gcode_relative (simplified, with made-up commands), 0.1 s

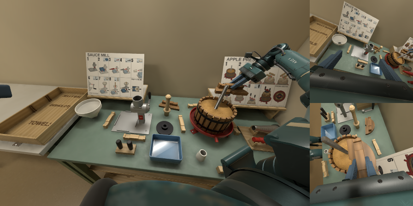R 392 -634 271, 29 49 -82, 86 -52 -1, 24. L 358 184 463, 70 -49 -52, -47 -86 18, 110. Base. Head -24 40. Camera 107 -35 562, 70 -31 -64, -41 -91 0

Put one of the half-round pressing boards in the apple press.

T1 G91 G1 X4.4 Y10.4 Z-5.7 A-0.2 B0.1 C0.1 S0.0
